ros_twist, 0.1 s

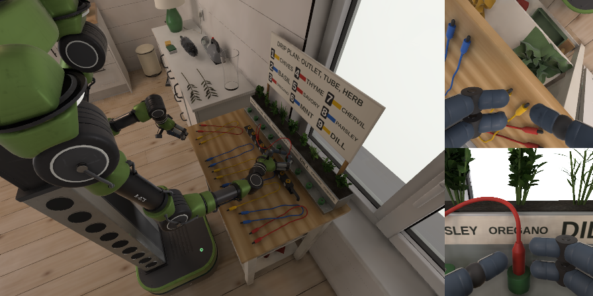R 686 -78 818, 100 1 -6, 1 -100 9, 19, tips 0 -18 130, 12 18 131, -12 17 131. L 270 225 843, 44 -21 -87, -53 73 -44, 18, tips 0 18 129, 12 -17 131, -12 -17 131. Base. Camera 248 -542 1608, 18 62 -77, 92 -37 -9

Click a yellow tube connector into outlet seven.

right_twist: {linear: {x: -0.061, y: 0.002, z: 0.019}, angular: {x: 0.00, y: 0.00, z: 0.00}}
right_gripper: {position: 0.009}
right_thumb: {thumb_x: 0.000, thumb_y: 0.015, thumb_z: 0.000}
right_index: {index_x: 0.000, index_y: 0.000, index_z: 0.000}
right_middle: {middle_x: 0.000, middle_y: -0.015, middle_z: -0.001}
left_twist: {linear: {x: 0.000, y: 0.000, z: 0.000}, angular: {x: 0.00, y: 0.00, z: 0.00}}
left_gripper: {position: 0.019}
left_thumb: {thumb_x: 0.000, thumb_y: 0.000, thumb_z: 0.000}
left_index: {index_x: 0.000, index_y: 0.000, index_z: 0.000}
left_middle: {middle_x: 0.000, middle_y: 0.000, middle_z: 0.000}
cmd_vel: {linear: {x: 0.000, y: 0.000}, angular: {z: 0.00}}
